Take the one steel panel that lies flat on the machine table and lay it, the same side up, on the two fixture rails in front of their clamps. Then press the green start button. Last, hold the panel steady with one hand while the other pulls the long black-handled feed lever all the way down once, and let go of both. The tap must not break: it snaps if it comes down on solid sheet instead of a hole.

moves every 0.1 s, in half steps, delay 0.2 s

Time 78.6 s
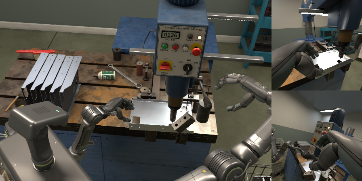C543 R585709464438574526457440568075t517509648i525602649m505602649r486615645l467606630e572723392 L493793523563577514482531407050t518478648i525410649m505410649r485410645l467408630e415835473

Rr500497500
Rr500497500
hold
Rr499497500
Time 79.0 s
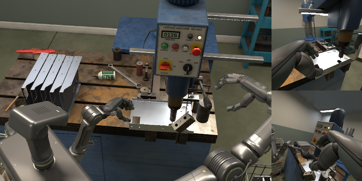C543 R585709464438574526457440568075t517509648i525602649m505602649r486612645l467605630e572723392 L493793523563577514482531407050t518478648i525410649m505410649r485410645l467408630e415835473

Rr499497500
Rr500497500
Rr500497500
Rr500497500
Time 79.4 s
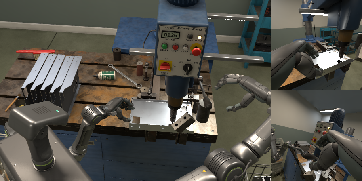C543 R585709464438574526457440568075t517509648i525602649m505602649r485608645l467605630e572723392 L493793523563577514482531407050t518478648i525410649m505410649r485410645l467408630e415835473

Rr500497500
Rr500497500
hold
hold
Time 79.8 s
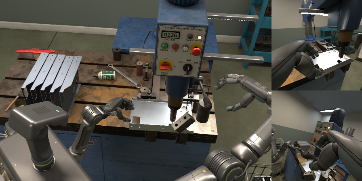C543 R585709464438574526457440568075t517509648i525602649m505602649r485605645l467605630e572723392 L493793523563577514482531407050t518478648i525410649m505410649r485410645l467408630e415835473

hold
hold
hold
hold
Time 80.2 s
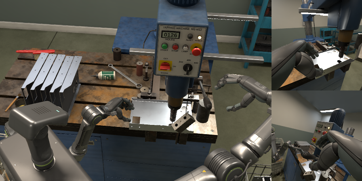C543 R585709464438574526457440568075t517509648i525602649m505602649r485603645l467605630e572723392 L493793523563577514482531407050t518478648i525410649m505410649r485410645l467408630e415835473

done
